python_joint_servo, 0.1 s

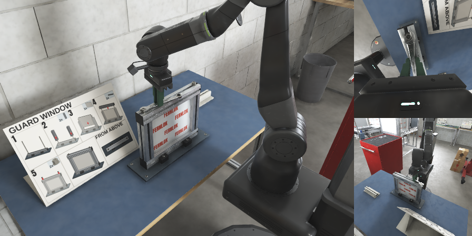R joints -25 23 93 0 63 128, 475 121 1048, 1 1 -100, 97 -22 1, 13. Torso joints 483. Base. Camera -149 688 1608, 55 -58 -60, -72 -69 1
arm.servo_j([-0.434, 0.408, 1.626, 0.001, 1.097, 2.230])
arm.gripper.move(0.013)
torso.move(0.483)
base.move(0.000, 0.000, 0.000)

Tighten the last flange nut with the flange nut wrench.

arm.servo_j([-0.442, 0.396, 1.640, 0.010, 1.098, 2.347])
arm.gripper.move(0.000)
